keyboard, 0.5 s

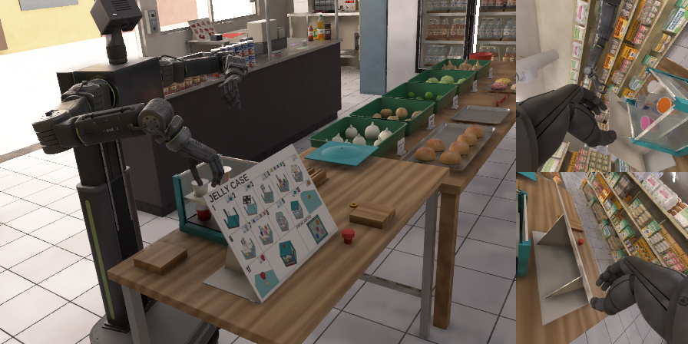R -162 468 1138, 0 100 0, 100 0 7, 20, tips 12 23 104, 18 56 105, 4 56 106, -10 56 102, -24 57 92. L -111 411 1646, 28 77 -57, 45 42 79, 38, tips 12 -14 104, 18 -64 105, 3 -65 105, -11 -65 102, -23 -67 92. Base. Camera 763, -3 37 93, 100 8 0

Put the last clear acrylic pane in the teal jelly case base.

L> d11 f87 w51 k11 q4 j3
